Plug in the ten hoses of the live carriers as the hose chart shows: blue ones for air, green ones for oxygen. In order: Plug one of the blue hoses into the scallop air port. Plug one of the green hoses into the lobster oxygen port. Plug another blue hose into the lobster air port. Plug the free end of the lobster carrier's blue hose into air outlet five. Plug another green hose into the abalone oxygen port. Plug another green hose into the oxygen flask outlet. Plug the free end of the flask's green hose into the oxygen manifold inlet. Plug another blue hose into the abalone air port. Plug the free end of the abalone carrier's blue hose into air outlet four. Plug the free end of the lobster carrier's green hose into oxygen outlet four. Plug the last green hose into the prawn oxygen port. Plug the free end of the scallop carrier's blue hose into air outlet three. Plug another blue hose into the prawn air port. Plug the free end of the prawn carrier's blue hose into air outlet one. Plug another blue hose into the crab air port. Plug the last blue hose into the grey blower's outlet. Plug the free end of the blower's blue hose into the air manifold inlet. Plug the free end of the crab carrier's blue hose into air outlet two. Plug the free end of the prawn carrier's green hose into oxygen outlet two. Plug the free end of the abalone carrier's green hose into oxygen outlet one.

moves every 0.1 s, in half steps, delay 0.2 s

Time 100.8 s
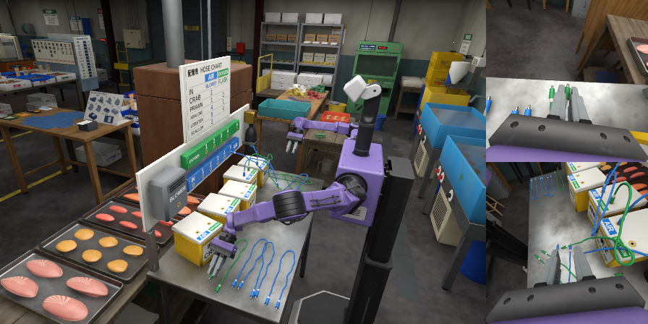C526 R576678659465564432411500545028e672641664 L478716460463567436413499549011e541628444

L604378583532494483500e553460459
L605378585532494483500e546460471
L605378585531494481500e542456481
L604378588531496481500e539448491
L602376588533496480500e538444498
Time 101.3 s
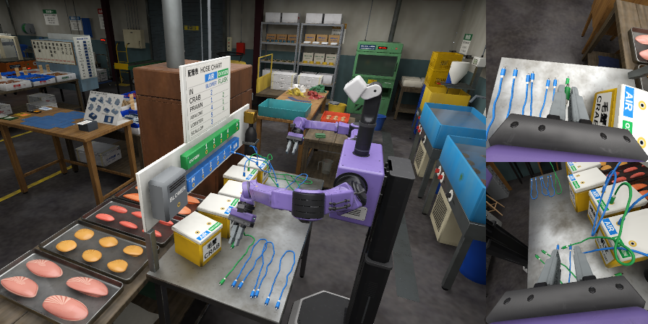C526 R576678659465564432411500545028e672641664 L498692475471581450412497547011e552619433

L601374591533494480500e529456501
L601372591535494480500e518472501
L599372592535494480500e509476507
L596372593536496481500e503474514
L594372594534496482500e501468523
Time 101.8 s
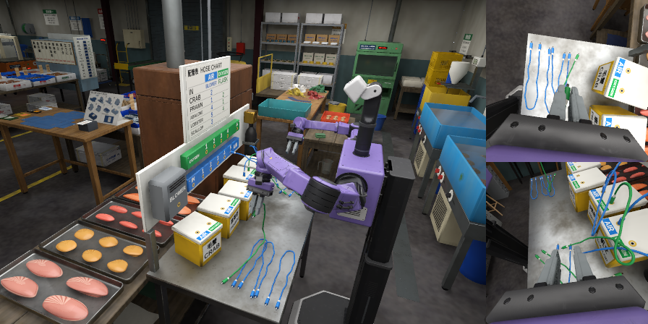C526 R576678659465564432411500545028e672641664 L518667493482593469410497543011e559610432

L593370596534496482500e501460530
L593368596534496482500e502456536
L591366597534496482500e502452542
L589366598534496482500e503450546
L584368596534496482500e499452552
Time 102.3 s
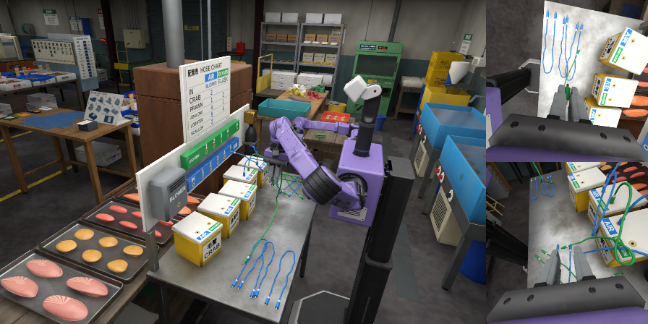C526 R576677659465564432411500545028e672641664 L536642511493599491408498540011e559604436

L578372593530496484500e501452556
L570382588524498486500
L560398584519498488500
L541436581
L519480579509496496500
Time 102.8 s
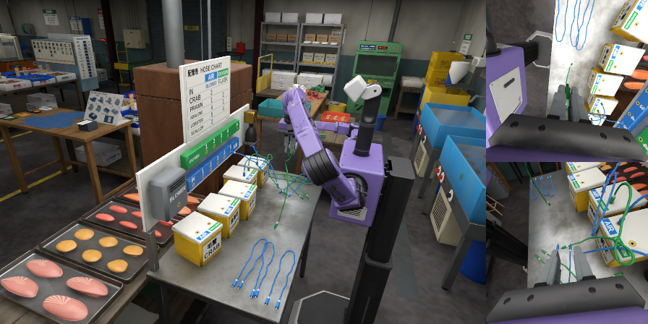C526 R576677659465564432411500545028e672641664 L552616529504599511407499537011e560594446

L489532580509482501500
L462570582515466505500
L438600587520450507500e463520519
L426616590523438510500e463524519
L418624596526430511500e465520525
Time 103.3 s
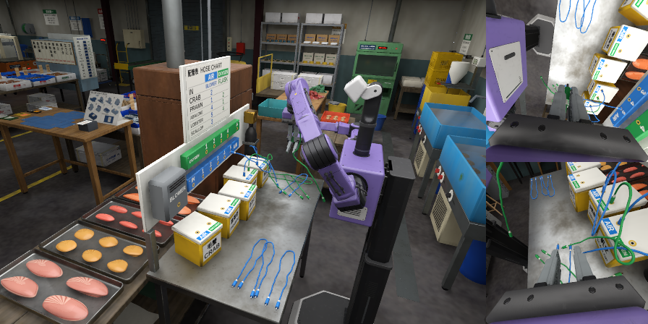C526 R576678660465564432411500545028e672641664 L555613545504598518405499530011e560588457

L412628598529424512500e471512535
L408626599531422513500e478502548
L408626597531420513500e485492564
L406624594532416515500e495484584
L407624589532414515500e504478606
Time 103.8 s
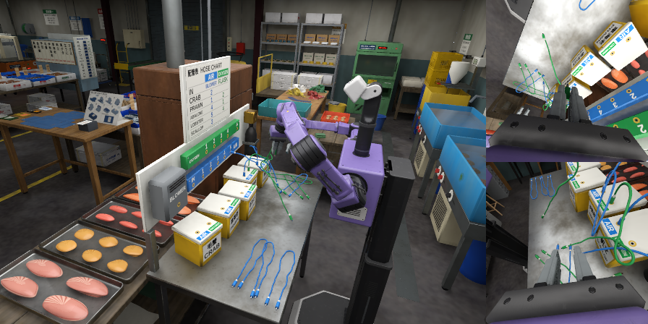C526 R576677659465564432411500545028e672641664 L539637564486594531402491483011e553591463

L408622587534414514500e515476630
L412622581534414514500e525482649
L422618570532418515500e534492659
L434614557529424514500e537506656
L455592538524442512500
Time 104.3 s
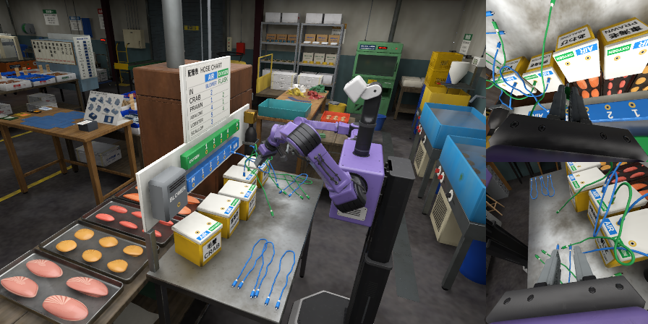C526 R576677659465564432411500545028e672641664 L521661581458585533429492430011e554587485

L472570522516458509500
L488542509
L496522501505488502500
hold
hold
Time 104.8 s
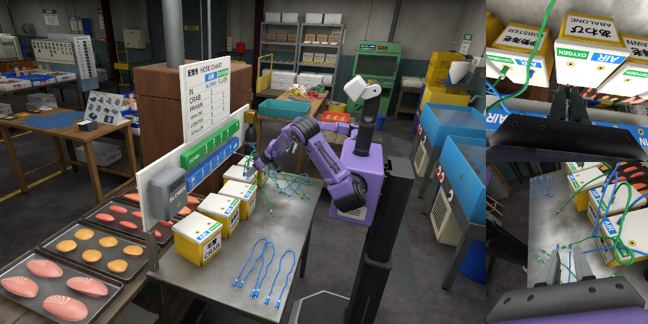C526 R576678660465564432411500545028e672641664 L511679589441577524461499408011e560589508

hold
hold
L500516500
L497532499501500502500
L497552499
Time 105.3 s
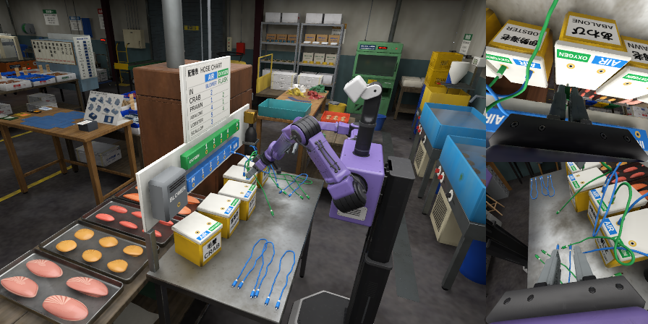C526 R576678659465564432411500545028e672641664 L511680589440576524463500407011e560589509

L497560499501502504500e497522529
L497554499
L499542498
L497528499
L499520498
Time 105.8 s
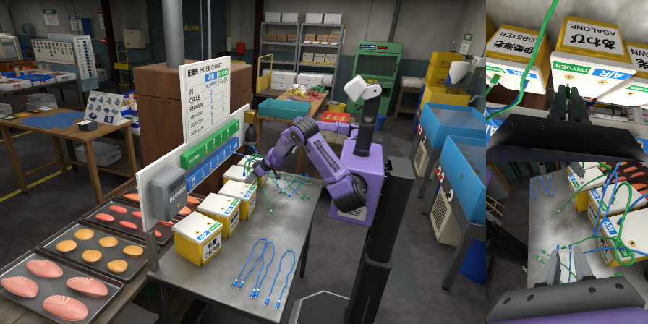C526 R576678660465564432411500545028e672641664 L511689589439575525463500407011e560592514

L500514500
hold
hold
hold
hold
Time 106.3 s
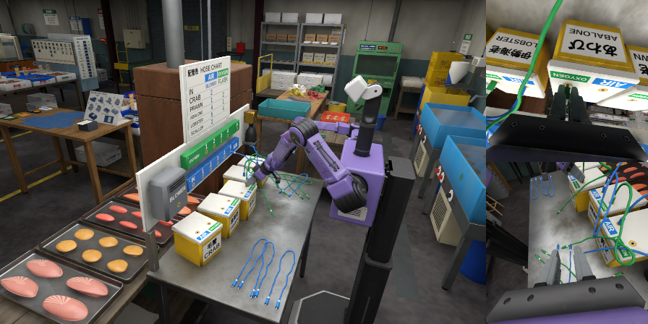C526 R577677659465564432411500545028e672641664 L511692589438574525462500407011e560594516

hold
L498512501
L498518501
L496524501
L496528501
hold
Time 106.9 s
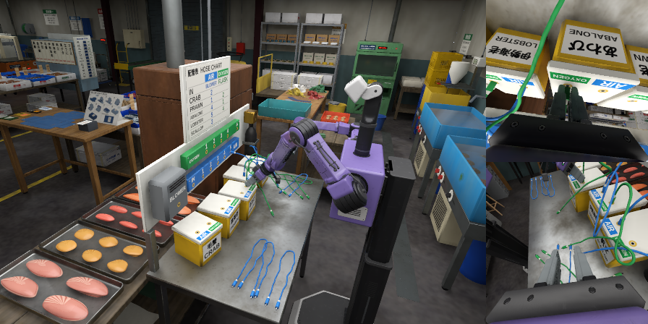C526 R577677659465564432411500545028e672641664 L511693589438574525462500407011e560594516

L496518501
L498508501
L500498500
L500496500
R498500501
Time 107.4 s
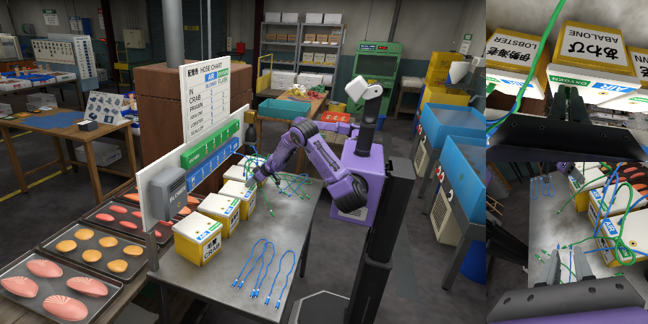C526 R577677659465564432411500545028e672641664 L511694589438574525462500407011e560594518

hold
hold
hold
hold
L502496499500500500516
hold
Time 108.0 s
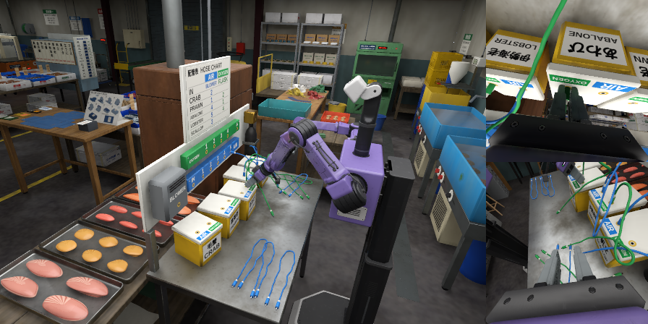C526 R576677659465564432411500545028e673641664 L511694589439575525462500407011e560594517

L502498499
hold
R502504499500504500500 L505494496
R506508500500514500500 L514480492
R520526503500528500500 L531462481495504498500
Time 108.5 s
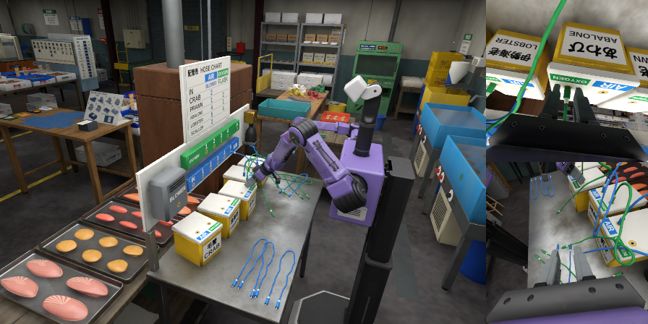C526 R576677659465564432411500545028e673641664 L511693589439575525462500407027e560594517

R537548507500546500500 L550444463485512495500e508458441
R549574515500562500500e597476446 L555436433471524488500
R549594526500574500500e599472436 L548436394458536482500e474462366
R535604540501582502500e582478441 L531448363450544477500e463478343
R515608554501586502500e556488456 L514464341447548476500e461498333
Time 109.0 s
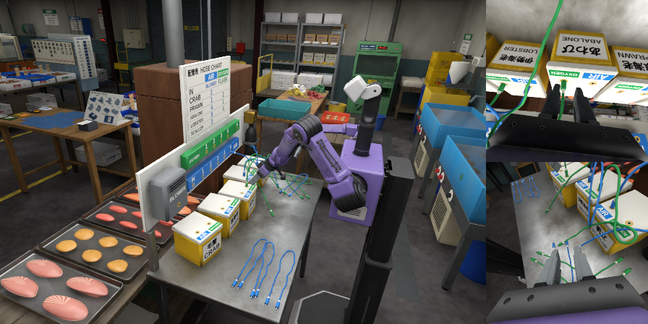C526 R582686661449564443425500566028e683639659 L518685583443579522456493411027e562588509

R489604569501588502500e524498480 L502478333445550477500e466512339
R464600583498588501500e492504507 L492488329445548477500e474522349
R445590589500582500500e464504528 L489496338450544477500e484526369
R435572586500572500500e442502543 L487500354455536479500e491528392
R431556580503562501500 L485504370461532483500e498526410
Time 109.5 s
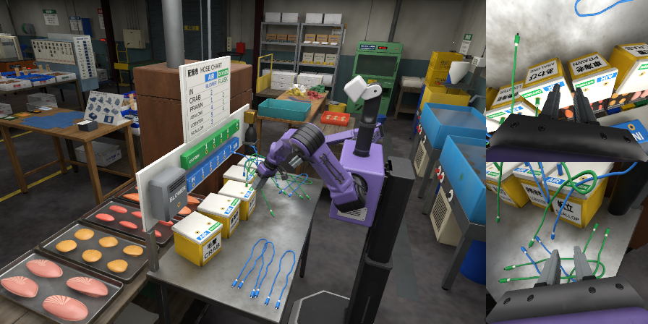C526 R582706673426564480474500597028e693637652 L520678552461592508428475435027e555586478

R434542567503552501500 L485504387467526487500e501524428
R444530548501538502500 L487506408474520489500
R455520533501528502500 L489504429479516491500
R463514526499522503500 L491504439482514492500
R467514526501520502500 L491504445484514493500
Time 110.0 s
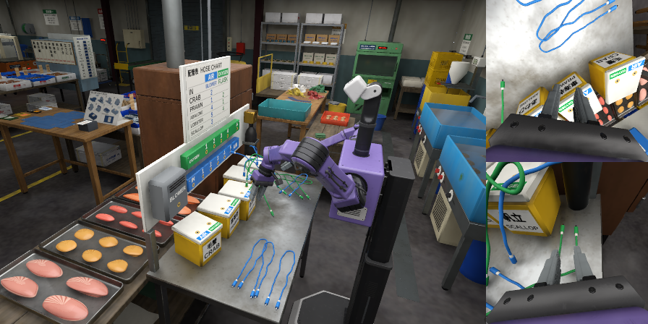C526 R570717687424564509512500599028e680636660 L517678529470595493414470458027e554592459

R467512526499520503500 L491504445484512493500
R467510526500520500500 L487506434482514492500
R467512526500522500500 L480508402474522489500e508526449
R470510523500520500500 L471512369464530486500e511538431
R481506516501516502500 L466518346459534484500e514548421
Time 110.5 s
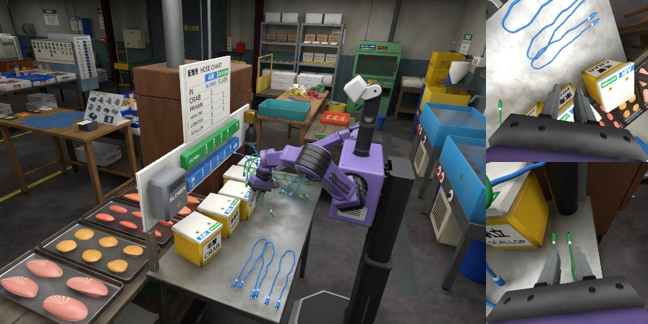C526 R563719692425563519525500597028e674640663 L515679517474595485409471469027e555594453

L462522334457536483500e517550424
L459524333457536483500e520554427
R498498501 L457526334457538483500e522558431
L455528335457536483500e523562433
L453532336457536483500e524566436
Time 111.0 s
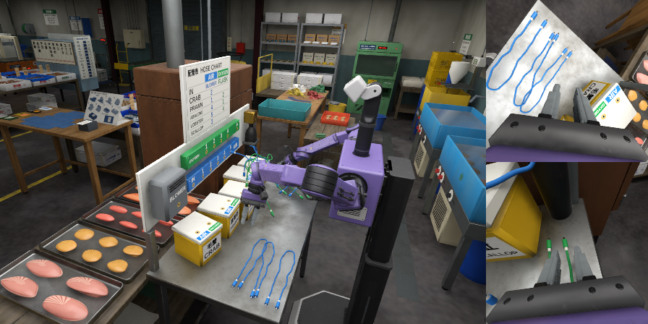C526 R560721694426563525533500595028e671644664 L508683487479592466403477499027e558603438

L452536338459534484500e524572441
L451538341459534484500e526574446
L453542351464532486500e520516479
L456542363468528489500e513472506
L464536389478518494500e504446522
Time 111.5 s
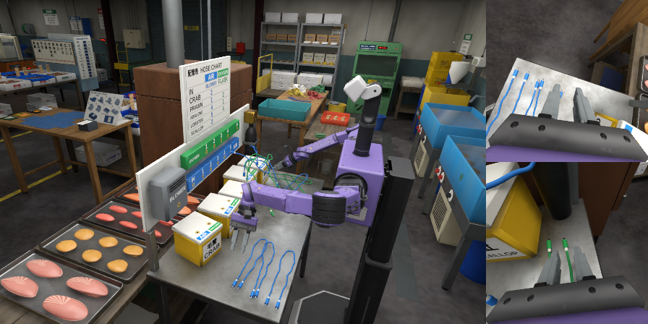C526 R560721694426563525533500595028e671644664 L499689455479583448404492527027e563617425

L474528420486510497500e501460519
L486516454e500478511
hold
hold
L499500498
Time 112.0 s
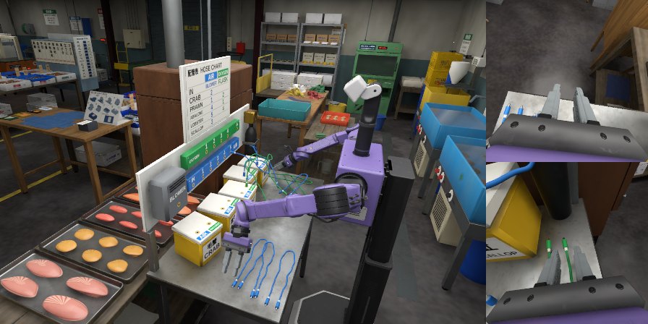C526 R560721694426563525533500595028e671644664 L493696437476577440407500537027e565612426

hold
hold
R491506499499502498500
R476516499501506497500
R458530504500508496500
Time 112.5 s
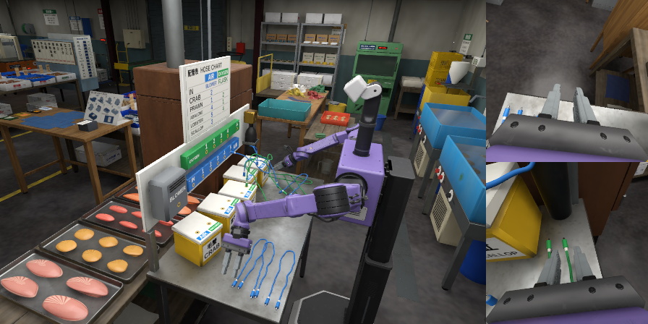C526 R560721694426563525533500595028e671644664 L493696436476576440407500537027e565612426

R448540510500510496500
R450542514
R458536513
R471526509
R485516506
